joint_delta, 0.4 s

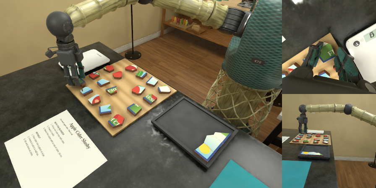R joints 119 48 51 60 -66 -85 -117, 886 -589 42, 1 0 -100, -85 -53 -1, 46. Torso joints 592. Camera 1183 5 505, -58 -46 -68, -62 78 0

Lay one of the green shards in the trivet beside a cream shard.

R540505506619492503607496 T501
